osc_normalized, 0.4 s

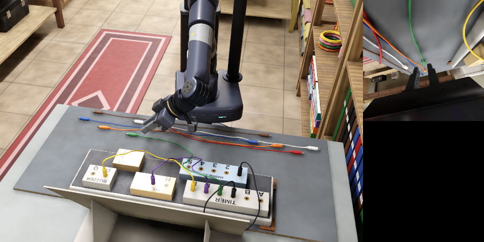R 489 -202 183, -14 -69 -70, 98 -19 -1, 22. Base. Camera 1468 -109 1022, -77 2 -64, 2 100 1

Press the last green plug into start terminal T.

[-0.030, -0.144, -0.082, 0.000, 0.000, 0.000, 0.59, 0.000, 0.000, 0.000]
